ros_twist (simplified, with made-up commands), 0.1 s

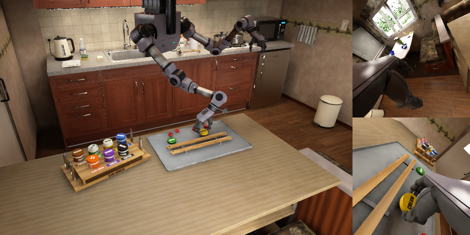R 532 -242 871, 0 0 -100, -50 -87 0, 46, tips 15 16 124, 23 77 125, 5 78 125, -11 40 60, -27 37 55. L 539 459 1214, 0 0 -100, -100 -1 0, 66, tips 15 -6 125, 24 -88 125, 5 -87 126, -11 -40 66, -27 -38 59. Base. Camera 1164 -1396 1673, -52 71 -48, 81 59 1

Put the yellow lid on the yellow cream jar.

right_twist: {linear: {x: 0.062, y: -0.168, z: 0.119}, angular: {x: 0.00, y: -0.02, z: 0.40}}
right_gripper: {position: 0.031}
right_thumb: {thumb_x: 0.000, thumb_y: 0.000, thumb_z: 0.000}
right_index: {index_x: 0.000, index_y: 0.000, index_z: 0.000}
right_middle: {middle_x: 0.000, middle_y: 0.000, middle_z: 0.000}
right_ring: {ring_x: 0.000, ring_y: 0.010, ring_z: -0.016}
right_little: {little_x: 0.000, little_y: 0.010, little_z: -0.017}
left_twist: {linear: {x: 0.000, y: 0.000, z: 0.000}, angular: {x: 0.00, y: 0.00, z: 0.00}}
left_gripper: {position: 0.066}
left_thumb: {thumb_x: 0.000, thumb_y: 0.000, thumb_z: 0.000}
left_index: {index_x: 0.000, index_y: 0.000, index_z: 0.000}
left_middle: {middle_x: 0.000, middle_y: 0.000, middle_z: 0.000}
left_ring: {ring_x: 0.000, ring_y: 0.000, ring_z: 0.000}
left_little: {little_x: 0.000, little_y: 0.000, little_z: 0.000}
cmd_vel: {linear: {x: 0.000, y: 0.000}, angular: {z: 0.00}}
